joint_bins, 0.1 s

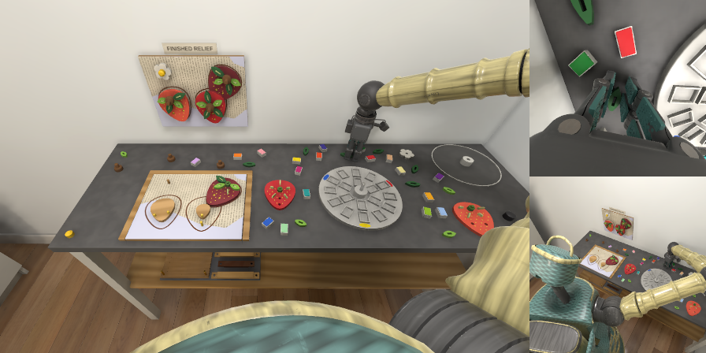R joints 145 64 10 102 107 60 -29, 643 -591 18, 0 0 -100, -73 69 0, 20. Torso joints 562. Base. Head -22 46. Camera 125 -31 611, 64 -26 -72, -37 -93 0

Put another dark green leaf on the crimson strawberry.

131 128 127 129 128 130 128 32 128 128 128 128 128 128
